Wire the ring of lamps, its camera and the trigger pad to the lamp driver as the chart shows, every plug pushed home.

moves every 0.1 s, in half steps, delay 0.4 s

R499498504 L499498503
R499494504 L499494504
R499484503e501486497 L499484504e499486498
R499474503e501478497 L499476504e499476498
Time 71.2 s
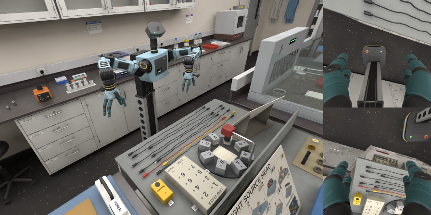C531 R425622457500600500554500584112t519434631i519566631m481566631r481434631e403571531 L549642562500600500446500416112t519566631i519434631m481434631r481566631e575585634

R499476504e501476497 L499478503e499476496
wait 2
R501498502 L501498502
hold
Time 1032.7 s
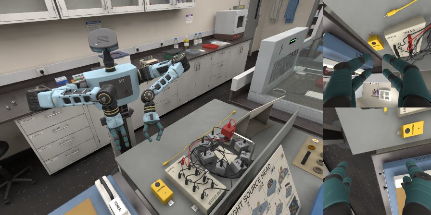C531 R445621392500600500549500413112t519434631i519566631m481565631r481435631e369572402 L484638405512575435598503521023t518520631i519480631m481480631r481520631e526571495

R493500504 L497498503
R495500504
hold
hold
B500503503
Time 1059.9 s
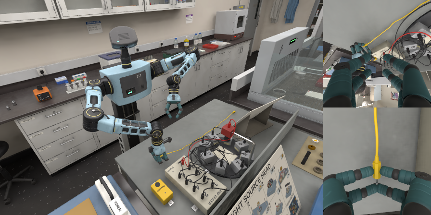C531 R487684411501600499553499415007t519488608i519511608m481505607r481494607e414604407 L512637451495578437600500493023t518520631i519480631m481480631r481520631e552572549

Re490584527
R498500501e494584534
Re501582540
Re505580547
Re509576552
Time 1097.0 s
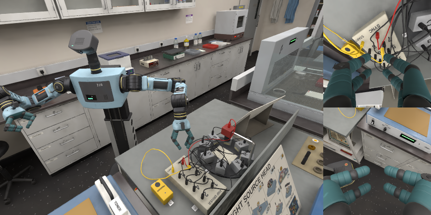C531 R323618411554575461459483411023t519481609i519520609m481519609r481481609e274623490 L519642397505591458599500512024t519520631i519480631m481480631r481520631e521607495

L504500507 B500499498
hold
hold
hold
hold
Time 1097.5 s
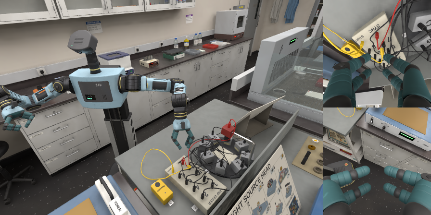C531 R320618412553575460457483411023t519481609i519520609m481519609r481481609e272623492 L520642397505591458599500512024t519520631i519480631m481480631r481520631e519608495

L500498500
hold
hold
hold
L509504482515498501500
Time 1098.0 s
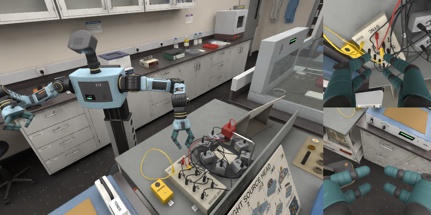C531 R320618412553575460457483411023t519481609i519520609m481519609r481481609e272623492 L520642397505591458599500512024t519520631i519480631m481480631r481520631e519608495

L518512460530496502500
L522516446537496504500
L521520444537496502500
L517520450535496503500
L513524458532496502500
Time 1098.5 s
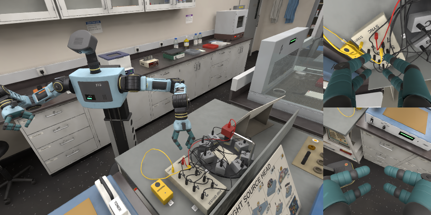C531 R320618413553575460457483411023t519481609i519520609m481519609r481481609e272623492 L521643395504593463599500513024t519520631i519480631m481480631r481520631e519607493

L511526463528498501500
L509526465526500502500
L505518477
L501508489506500500500
hold
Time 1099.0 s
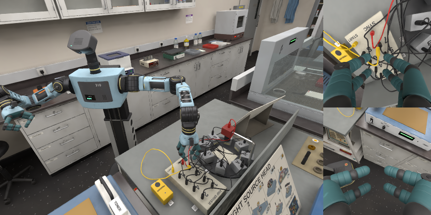C531 R320618412553575460457483411023t519481609i519520609m481519609r481481609e272623492 L525648384501600491599500516024t519520631i519480631m481480631r481520631e519593468

hold
hold
hold
hold
hold
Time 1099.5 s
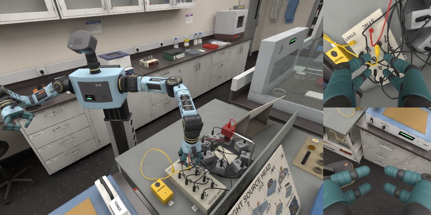C531 R320618412553575460457483411023t519481609i519520609m481519609r481481609e272623492 L526652380500600501599499516024t519520631i519480631m481480631r481520631e514590456

L496498501
hold
hold
hold
L501508497502500499500i500501500r500499500
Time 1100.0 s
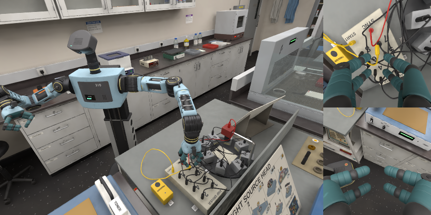C531 R320618412553575460457483411023t519481609i519520609m481519609r481481609e272623492 L526652380501600500599499516024t519520631i519480631m481480631r481520631e514590456

L502516493503498501500t500497499i500507498m500506498r500493498
L503524490504498501500t500498500i500502500m500502500r500498500
L502524489t500496499i500507498m500507498r500493498
L503522490503500501500t500501501i500499501m500498501r500501501
L502520493503500501500t500500501i500498501m500498501r500502501
L501518497t500501501
